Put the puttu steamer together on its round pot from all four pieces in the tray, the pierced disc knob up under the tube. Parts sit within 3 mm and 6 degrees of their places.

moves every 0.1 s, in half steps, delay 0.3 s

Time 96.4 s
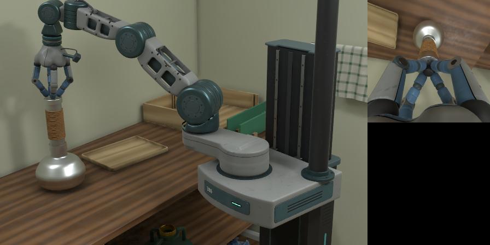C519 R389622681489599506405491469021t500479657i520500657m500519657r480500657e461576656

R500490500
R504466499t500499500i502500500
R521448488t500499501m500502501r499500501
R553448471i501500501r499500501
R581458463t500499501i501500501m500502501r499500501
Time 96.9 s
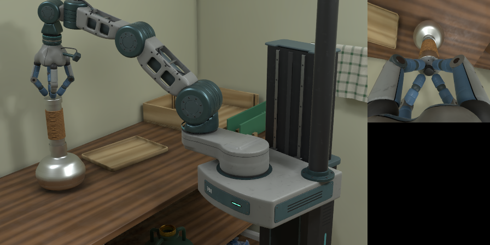C519 R389621682489599505405491469028t500476656i524500657m500523656r476500657e461576655

R596468457r499500500
R585480456
R568492465
R543500476
R519504487
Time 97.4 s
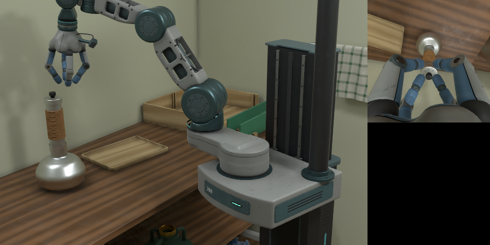C519 R406608673489599507405491469031t500475657i525500658m500525657r475500657e476565653

hold
hold
hold
hold
hold
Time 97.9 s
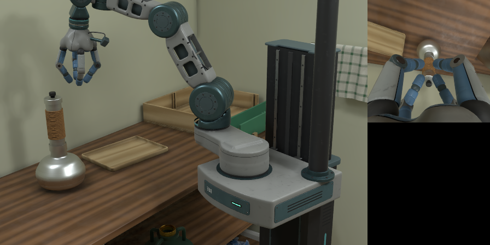C519 R413608669489599506405491469031t500475658i525500658m500525657r475500657e486562654

hold
hold
hold
hold
hold
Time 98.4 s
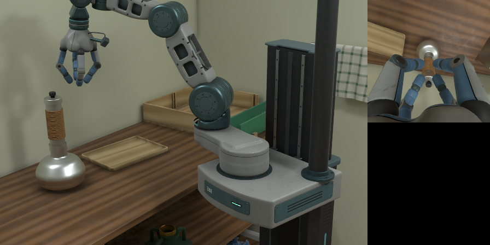C519 R413608669489599506405491469031t500475658i525500658m500525657r475500657e486561654

hold
hold
hold
hold
hold
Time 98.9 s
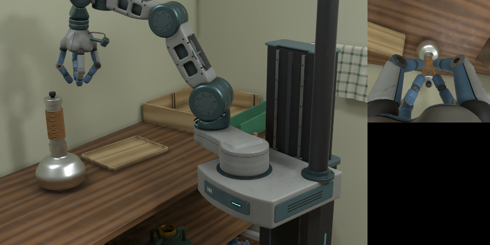C519 R413608669489599506405491469031t500475658i525500658m500525657r475500657e486561654

done
